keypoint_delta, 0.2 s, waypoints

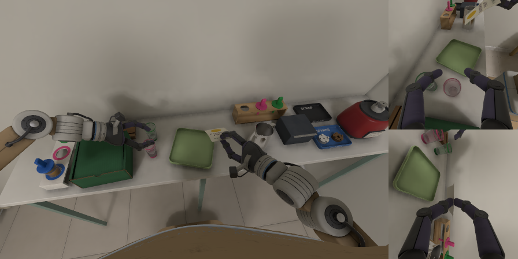R 95 462 295, -53 38 76, -8 -91 41, 0, tips 0 -6 145, 0 6 146. L -166 512 343, 75 59 30, 37 0 -93, 44, tips 0 30 146, 0 -30 147. Base. Head -8 54. Camera 1521, 0 81 59, 100 0 0

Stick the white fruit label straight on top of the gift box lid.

R449505504499505496499506497t500506497i500489495 L500500500498500504502500495t500500499i500500500
